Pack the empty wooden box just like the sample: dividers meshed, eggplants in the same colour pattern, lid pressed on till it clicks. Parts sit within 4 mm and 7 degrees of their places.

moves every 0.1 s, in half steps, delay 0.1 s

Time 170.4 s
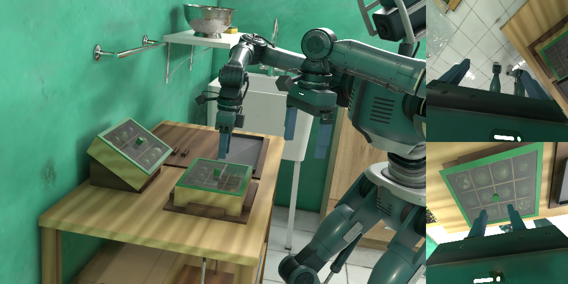C516 R516597566498600499518501598044e532531639 L555565493499600500460500592110e624526466

R514486498
R507494499
hold
hold
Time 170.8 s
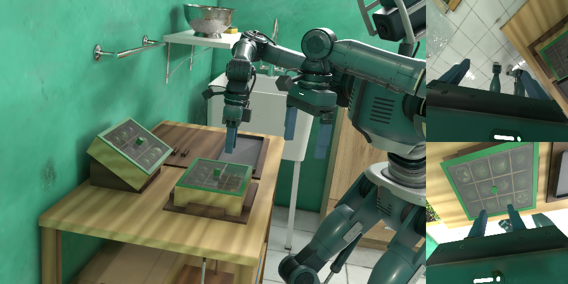C516 R520593566498600499518501598044e532529639 L555565493499600500460500592110e624526466

hold
hold
hold
hold
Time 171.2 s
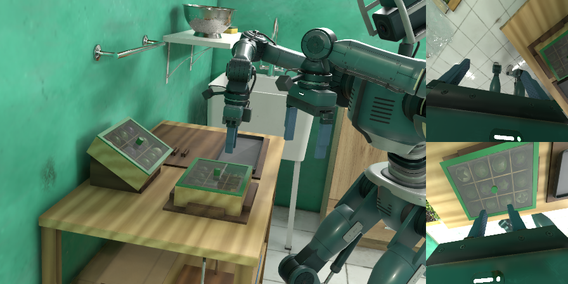C516 R520592565498600499518501598044e532529639 L555565493499600500460500592110e624526466

hold
hold
hold
hold
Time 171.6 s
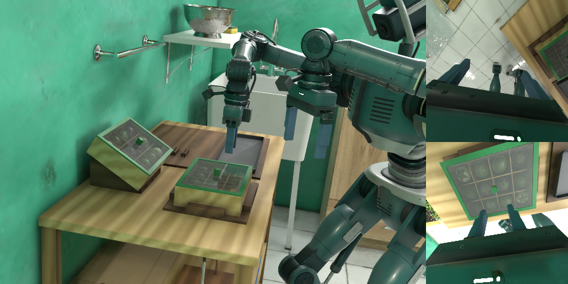C516 R520592565498600499518501598044e532529639 L555565493499600500460500592110e624526466

done
